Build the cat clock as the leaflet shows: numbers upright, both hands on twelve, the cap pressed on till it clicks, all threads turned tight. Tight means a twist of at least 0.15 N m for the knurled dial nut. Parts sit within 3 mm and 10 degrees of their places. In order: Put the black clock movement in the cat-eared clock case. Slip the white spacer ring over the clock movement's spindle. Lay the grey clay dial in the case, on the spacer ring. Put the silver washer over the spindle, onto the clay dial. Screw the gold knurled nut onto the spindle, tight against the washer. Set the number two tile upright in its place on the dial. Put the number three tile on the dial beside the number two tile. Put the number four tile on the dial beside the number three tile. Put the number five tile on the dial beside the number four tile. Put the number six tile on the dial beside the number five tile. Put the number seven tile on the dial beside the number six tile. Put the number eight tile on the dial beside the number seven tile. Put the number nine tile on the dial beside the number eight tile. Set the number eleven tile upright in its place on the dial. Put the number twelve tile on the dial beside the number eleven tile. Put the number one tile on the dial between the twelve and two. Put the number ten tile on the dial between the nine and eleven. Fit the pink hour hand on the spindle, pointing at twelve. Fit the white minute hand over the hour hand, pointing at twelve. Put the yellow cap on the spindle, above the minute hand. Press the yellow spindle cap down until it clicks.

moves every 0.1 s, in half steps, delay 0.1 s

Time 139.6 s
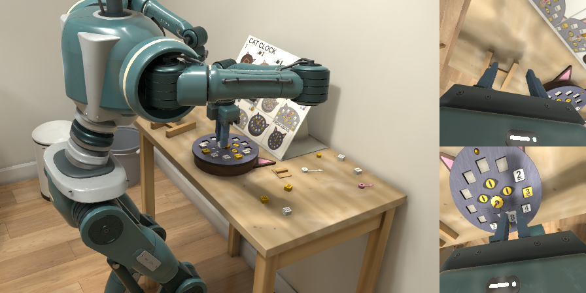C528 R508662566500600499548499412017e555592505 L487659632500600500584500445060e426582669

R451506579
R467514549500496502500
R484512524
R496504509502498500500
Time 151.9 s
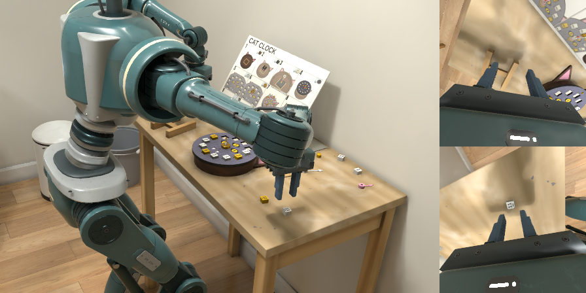C528 R551671509500600500408500461031e532593439 L487659632500600500584500445060e426582669

hold
hold
R500500500
hold
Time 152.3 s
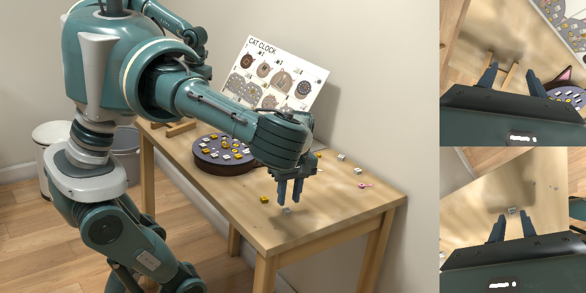C528 R552673507500600500407500463031e531593439 L487659632500600500584500445060e426582669

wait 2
R500518500
R500534500
R500536500
R502526500
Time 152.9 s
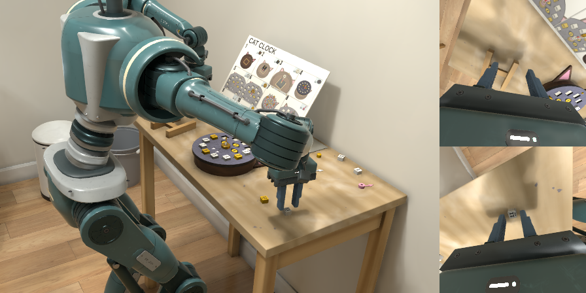C528 R552677507500600500407500463031e532594439 L487659632500600500584500445060e426582669

R500514500
R500504500
hold
R500500500500500500479
hold
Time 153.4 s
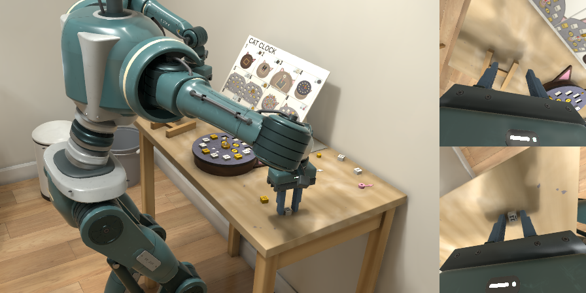C528 R552680507500600500407500463031e533595440 L487659632500600500584500445060e426582669

hold
hold
hold
hold
R496480509500498500493
